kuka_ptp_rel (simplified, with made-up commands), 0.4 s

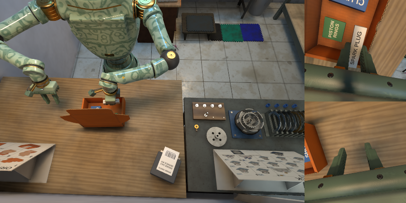R joints 95 57 -89 119 96 -95 94, 508 -245 126, 34 0 -94, -1 -100 0, 40. L joints 90 27 -83 99 115 -102 18, 494 58 105, 1 -16 -99, -100 -9 1, 21. Torso joints 271. Base. Camera 893 291 984, -41 -2 -91, -1 100 -1

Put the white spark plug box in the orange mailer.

R: PTP_REL {A1 -0.05, A2 0.12, A3 0.03, A4 0.02, A5 -0.04, A6 0.10, A7 -0.13}
L: PTP_REL {A1 -8.15, A2 -2.30, A3 -1.11, A4 -4.41, A5 -9.64, A6 5.42, A7 -6.70}
L: GRIP(10.9)
